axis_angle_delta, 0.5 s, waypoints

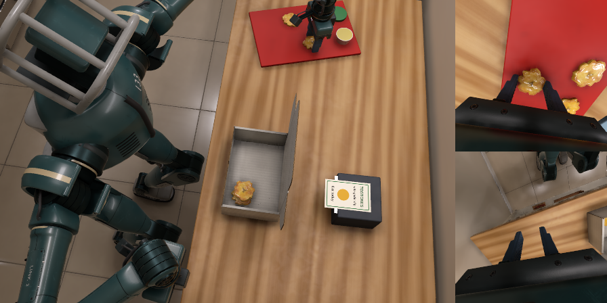R 331 -330 170, 1 0 -100, 0 100 0, 35. L 496 490 25, -1 1 -100, -45 89 1, 52. Base. Camera 478 -412 1098, -11 39 -91, 96 28 0

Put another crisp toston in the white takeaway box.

left position: 0.0 -0.1 2.4; gripper: 5.1
base: 0.0 0.0 0.0
